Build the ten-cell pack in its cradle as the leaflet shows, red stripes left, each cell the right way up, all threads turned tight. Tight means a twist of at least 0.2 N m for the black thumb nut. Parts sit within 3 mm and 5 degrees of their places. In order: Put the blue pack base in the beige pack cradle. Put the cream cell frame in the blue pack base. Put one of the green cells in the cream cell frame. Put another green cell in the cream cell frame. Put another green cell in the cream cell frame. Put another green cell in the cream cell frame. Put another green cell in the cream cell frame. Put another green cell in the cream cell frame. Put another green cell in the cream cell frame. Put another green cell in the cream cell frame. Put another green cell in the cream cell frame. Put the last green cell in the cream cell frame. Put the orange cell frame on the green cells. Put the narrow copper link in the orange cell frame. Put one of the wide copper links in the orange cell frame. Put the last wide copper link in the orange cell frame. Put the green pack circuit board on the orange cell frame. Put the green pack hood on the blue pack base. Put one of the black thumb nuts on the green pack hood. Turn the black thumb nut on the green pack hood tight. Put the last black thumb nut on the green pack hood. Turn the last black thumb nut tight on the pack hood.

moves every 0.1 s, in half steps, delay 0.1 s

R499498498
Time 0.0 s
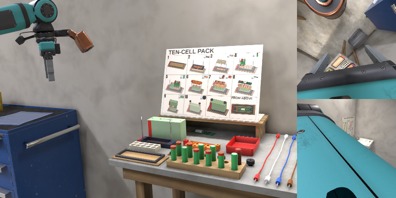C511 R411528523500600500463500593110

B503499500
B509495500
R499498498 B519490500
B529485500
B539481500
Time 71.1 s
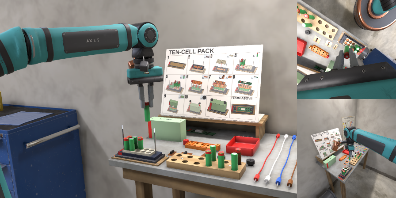C511 R494555501500600500403500476017

R446528533
R472550517
R488580507
R496602501
R497610499
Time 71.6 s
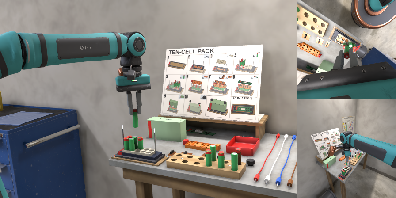C511 R485565507500600500403500476017

R497600499
R497574499
R497550499
hold
hold
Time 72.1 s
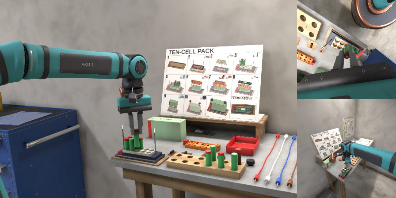C511 R485580507500600500403500476017

R499502498
hold
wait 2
R497502499
R497508499
R497514499
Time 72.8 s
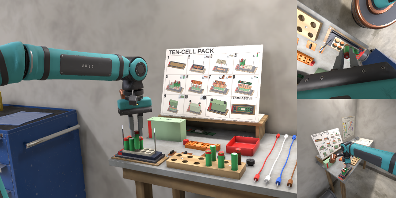C511 R485581507500600500403500476017

R497518499
R497524499
R497528499
R500528500
R499524498
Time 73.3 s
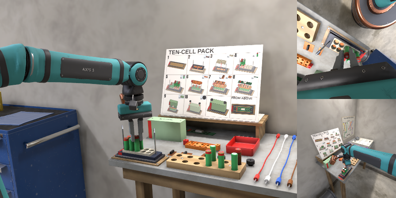C511 R485586507500600500403500476017

R499514498
R497506499
hold
hold
hold
R499500498500500500510
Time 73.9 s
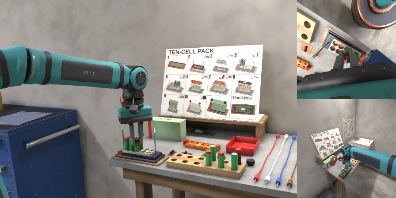C511 R485589507500600500403500476017

R499500498500500500506
hold
hold
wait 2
R498484501
R498466501
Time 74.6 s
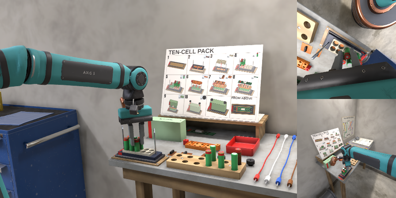C511 R485589507500600500403500476023

R497436499
R501412497500498500500
R514404491500492500500
R531408486500486500500
R560424473500474500500
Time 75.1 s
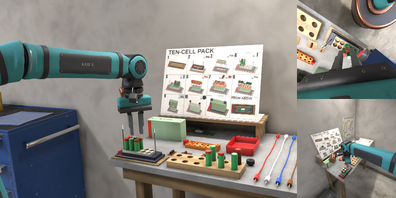C511 R486575506500600500403500474023

R588440462500464500500
R612458451500456500500
R626472444500454500503
R634486441499454498500
R638496440499456498500
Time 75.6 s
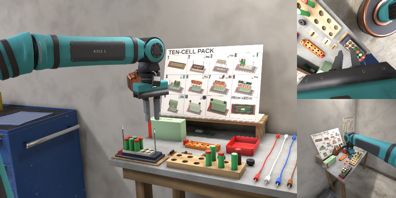C511 R503566500499600501412500453026

R638508440497456499500
R636520440497456499500
R634534441497454499500
R626548444499454498500
R610564452499458498500
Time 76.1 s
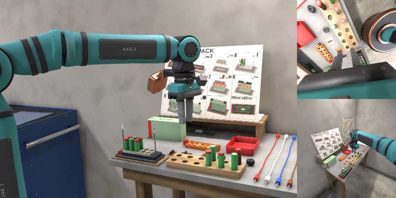C511 R532568488499600500432500427026

R590576460499464498500
R558572474499474498500
R533558485
R512536493
hold
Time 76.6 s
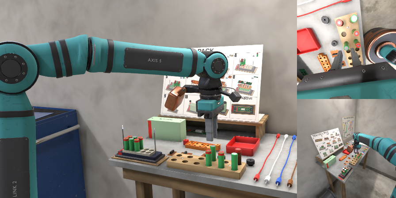C511 R547581482500600500448500415026

hold
hold
hold
R498502501
R500508500
R500518500
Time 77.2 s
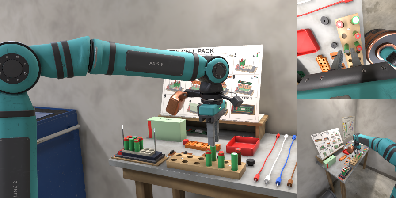C511 R547583481500600500448500414026

R499524498
R497528499
R497528499
hold
hold
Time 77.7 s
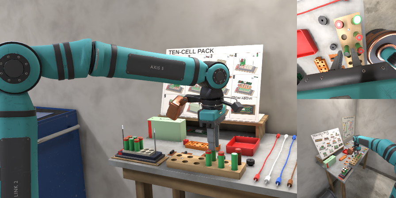C511 R547588481500600500448500414026

hold
hold
R497498499500500500487
hold
hold
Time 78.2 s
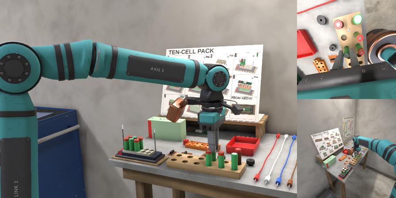C511 R547589481500600500448500414017

R498498501500500500493
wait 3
R499484498
R497466499
R494432502
R487400505
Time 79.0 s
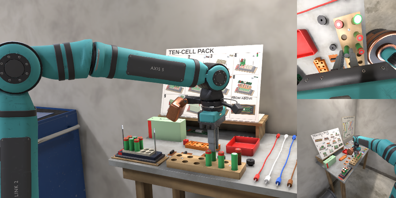C511 R547588481500600500448500414017

R471378515
R452368525
R426376536
R409390547
R391410556
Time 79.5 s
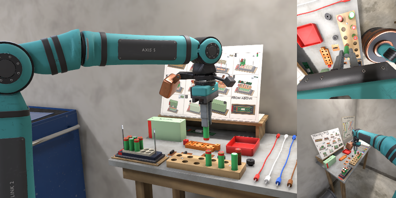C511 R541566485500600500448500414017

R380426562
R371448566
R367464567
R364484571
R366502570
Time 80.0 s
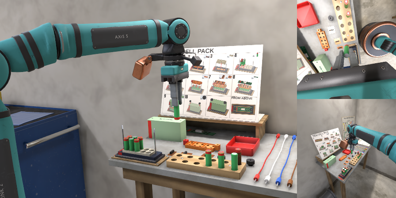C511 R518553497501600500448500414017

R375528564
R391552556
R424582537
R455602521
R479616508
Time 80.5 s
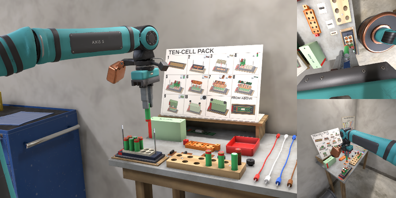C511 R495558508501600500448500414017

R493614503
R496592500
R497566499
R497536499
hold
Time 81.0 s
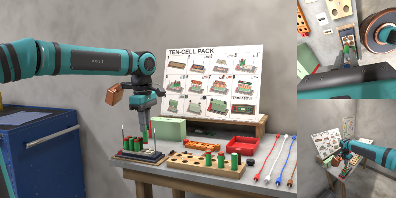C511 R493579510500600500448500414017

hold
hold
hold
R499502498
R499508498
R499514498
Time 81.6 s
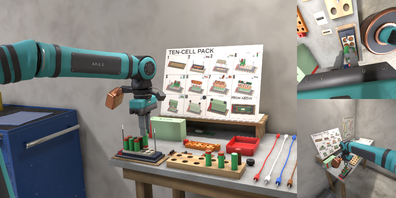C511 R493581510500600500448500414017

R499518498
R499524498
R499530498
R499530498
R497524499
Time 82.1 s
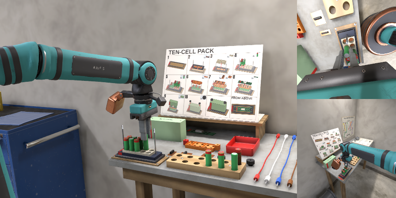C511 R493587510500600500448500414017

R497516499
hold
hold
hold
R499500498500500500510
R499500498500500500506
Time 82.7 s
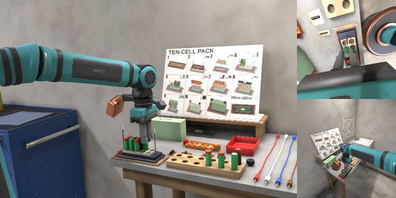C511 R493588510500600500448500414017

hold
hold
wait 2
R497484499
R497468499
R499438498
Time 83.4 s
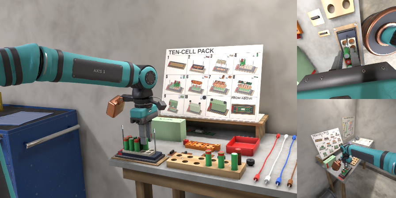C511 R493588510500600500448500414023

R506414493500502500500
R526400479500510500500
R549400460500520500500
R575414439500532500500
R594430426500538500500
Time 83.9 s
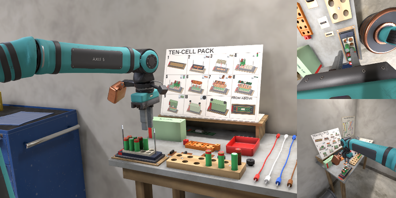C511 R498572506500600500443500418023

R607450417500540500500
R614464412499538498500
R617476407497536499500
R618488406497536499503
R618496406497536499500
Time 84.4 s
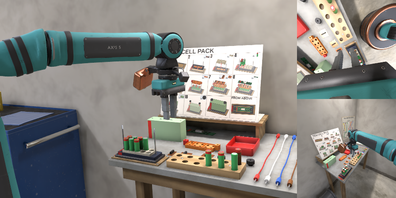C511 R519563491499600501424500435023

R618506406499536498500
R617516407499536498500
R615526409499538498500
R614540410497540499500
R607554417497540499500
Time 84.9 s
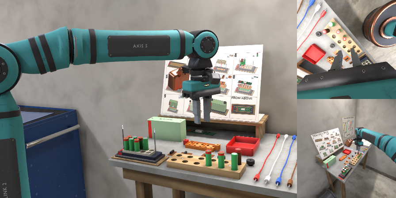C511 R540565475499600501412500453026

R590574427497536499500
R569586444499528498500
R542580465499518498500
R521564483
R506538493
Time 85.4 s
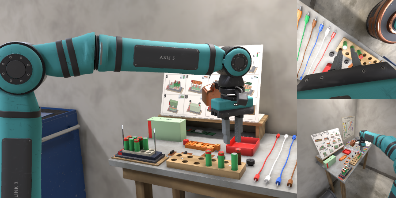C511 R558578462499600500403499474026

hold
hold
hold
hold
hold
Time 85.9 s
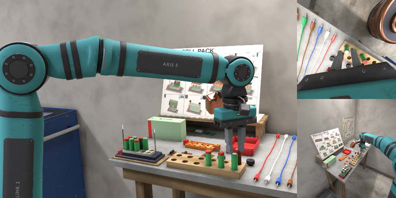C511 R559583461500600500403500476026

R498502501
R498508501
R498518501
R498524501
R498528501
R498526501
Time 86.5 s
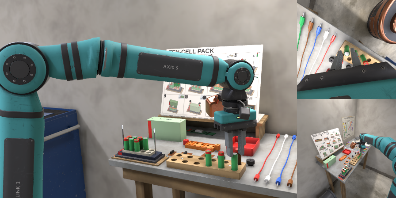C511 R559586461500600500403500476026

R498518501
hold
hold
hold
R499498498500500500487
hold
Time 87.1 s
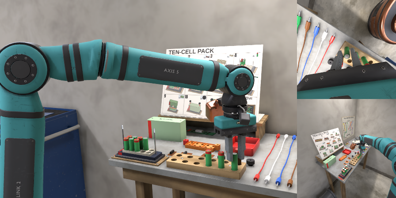C511 R559589461500600500403500476026

hold
R498498501500500500493
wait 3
R497488499
R497474499
R497446499
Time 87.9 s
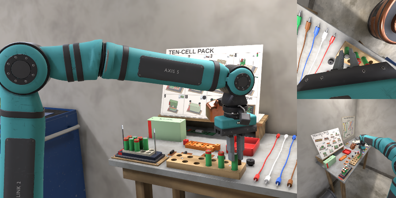C511 R559589461500600500403500476017

R498416501
R494388502
R486372508
R460372524
R433384543
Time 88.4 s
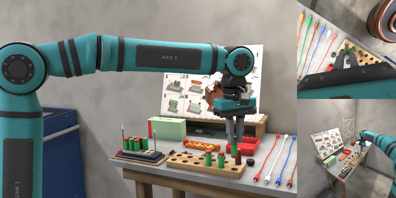C511 R558574461500600500403500476017

R407404559
R389424570
R379442576
R373456578
R370468581
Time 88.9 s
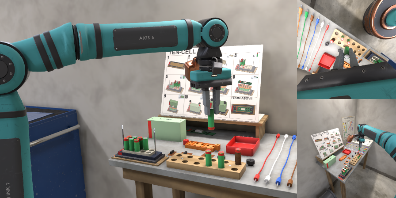C511 R542555472500600500403500476017

R370476581
R368484582
R368490582
R367496582
R368504580
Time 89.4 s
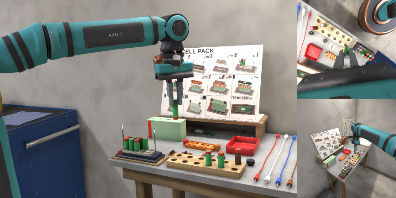C511 R516551488500600499403500476017

R375514577
R389524568
R417540551
R447558531
R474586516
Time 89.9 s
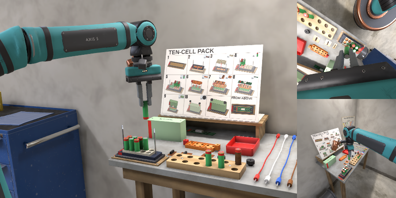C511 R493554502500600499403500476017

R489610506
R494616502
R496608500
R497582497
R497554497
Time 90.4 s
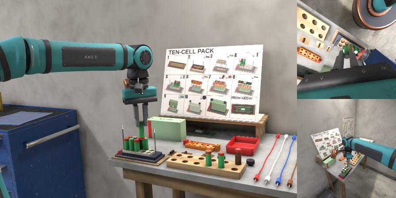C511 R490576504499600500403499476017

R497528499
hold
hold
R499500498
hold
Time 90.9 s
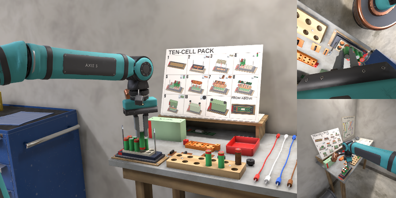C511 R490581504500600500403500476017

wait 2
R498502501504500500500
R499506503510500503500
R499512503511500502500
R498516501
R498524501
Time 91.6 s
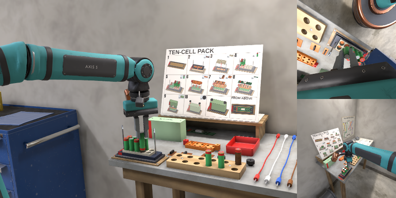C511 R490582504499600504403500476017

R497530499
R497532499
R498528501
R497516499
hold
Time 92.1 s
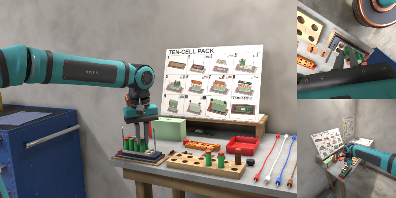C511 R490588504499600505403500476017

hold
hold
R498500501501500502510
R498500501501500502506
hold
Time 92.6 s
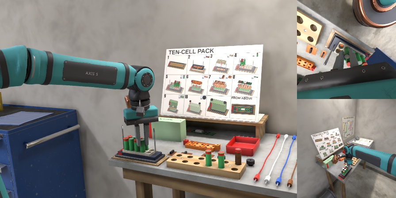C511 R490589504499600505403500476027

hold
hold
hold
R499486498
R499468498
R499436498
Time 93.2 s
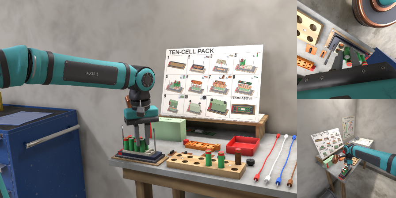C511 R490587504498600505403499476023

R499408498
R502394495499498498500
R511394489499494498500
R534408477499482498500
R560426460497468499500
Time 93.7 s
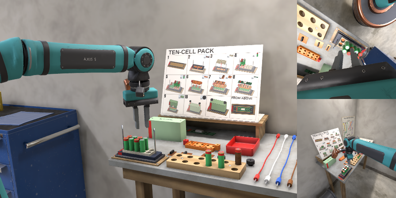C511 R492569503499600505404500473023

R588446443497458499500
R607464432497452497503
R619480423497450497500
R623494419497450497500
R625510418497452497500
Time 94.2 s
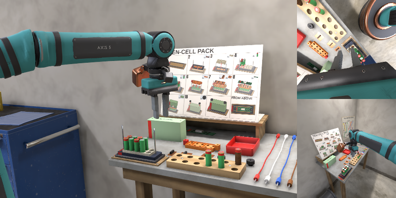C511 R510562492499600504415501447026

R625526418495452498500
R620544422495450498500
R614560427495450498500
R594578439497456497500
R573590451497464497500
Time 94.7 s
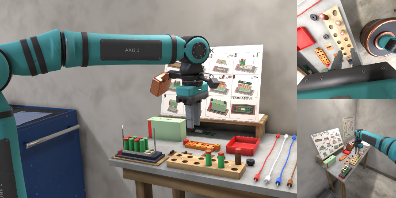C511 R534569478499600502437500422026

R546584468497476497500
R525566482
R510540492
R501520497500498500500
hold
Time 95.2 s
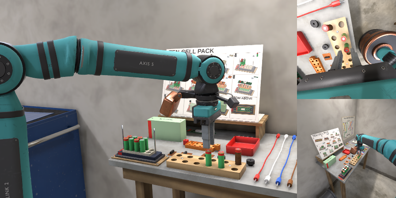C511 R542583473500600500448500414026

hold
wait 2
R499502498
R499506498
R499516498
R500524500
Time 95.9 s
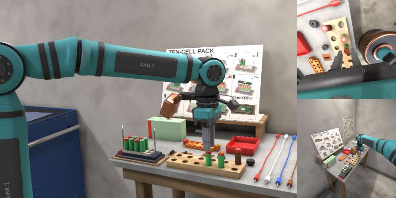C511 R542584472500600500448500414026

R498528501
R498526501
R497518499
hold
hold
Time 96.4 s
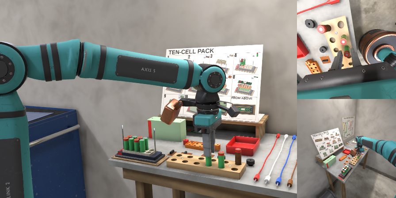C511 R542589472500600500448500414026

hold
R498498501500500500487
hold
hold
R498498501500500500493
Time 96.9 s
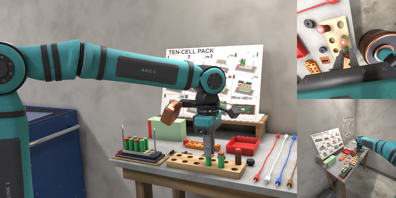C511 R542589472499600500448500414017

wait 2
R497486499
R497468499
R494436502
R488408507
R474390521
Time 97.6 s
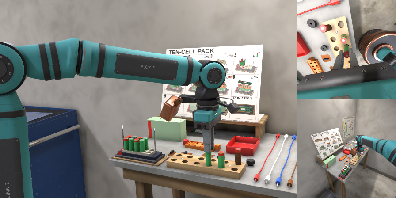C511 R542584473499600500448500414017

R455382534
R434388551
R417400563
R404420575
R398436581
